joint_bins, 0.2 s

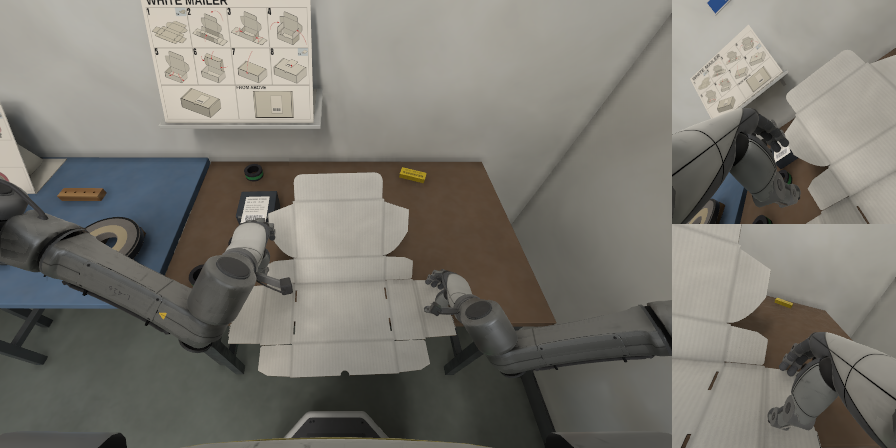R joints 39 62 -106 113 -25 -59 149, 468 -252 44, 18 28 -94, 94 -33 8, 59, tips 13 14 134, 25 89 135, 6 89 135, -12 89 132. L joints 62 54 -112 138 -9 -94 122, 489 153 223, 30 1 -95, -95 -4 -30, 59, tips 12 -13 134, 25 -88 136, 7 -89 135, -11 -89 131. Torso joints 887. Base. Head 0 52. Camera 132 -2 779, 62 0 -79, 0 -100 0

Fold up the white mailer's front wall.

139 127 119 127 115 147 107 145 128 128 128 128 128 128 128 128 128 128 128 128 110 113 112 112 94 121 134 145 128 128 128 128 128 128 128 128 128 128 128 128 127 128 128 128 128 128
